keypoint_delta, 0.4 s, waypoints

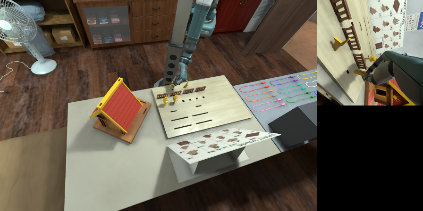R 154 696 628, -58 80 -17, 28 0 -96, 0, tips 15 38 124, 16 54 126, 7 44 64. Base. Camera 1588, 7 84 54, 100 -8 0

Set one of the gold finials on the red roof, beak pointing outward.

R525376432501498482504497483t501507498i501492497m500500500 B500500500
